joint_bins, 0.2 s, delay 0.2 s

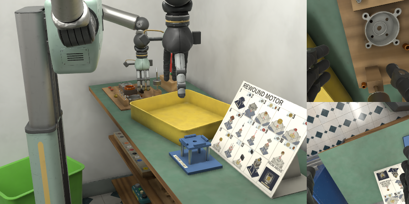R joints 7 133 -14 105 -73 40 13, 362 -559 1227, 0 0 -100, 0 100 0, 126, tips 0 -75 145, 23 74 147, 0 74 147, -23 74 147. L joints 100 99 -119 122 -74 -11 23, 299 480 918, 0 -1 -100, -2 100 -1, 85, tips 0 53 145, 23 -50 147, 0 -50 147, -23 -50 147. Torso joints 814. Base. Camera 244 -1580 1528, 5 94 -32, 100 -6 -3

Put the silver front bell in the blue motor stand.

127 128 128 128 128 128 128 255 128 128 128 128 128 128 128 128 128 128 128 128 124 132 124 121 136 128 125 173 128 128 128 128 128 128 128 128 128 128 128 128 128 128 128 128
